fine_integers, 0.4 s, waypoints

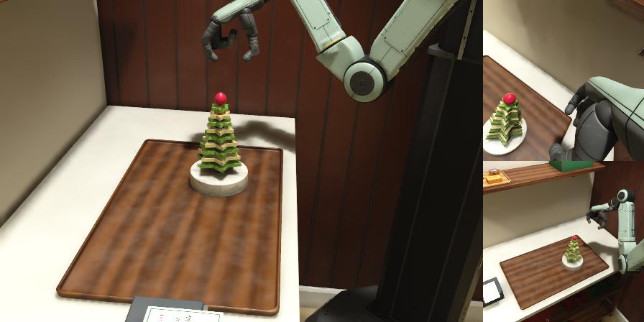R 303 -450 276, 12 13 -98, 76 -65 0, 38, tips 19 17 139, 20 96 140, 8 52 89, -13 48 80. Base. Camera 1125 385 624, -64 -61 -47, -70 71 4
30318,-45048,27572,-27808,-12785,-2455,3801,1943,1685,13891,2001,9582,13988,833,5210,8892,-1325,4842,7956,0,0,0

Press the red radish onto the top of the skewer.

done
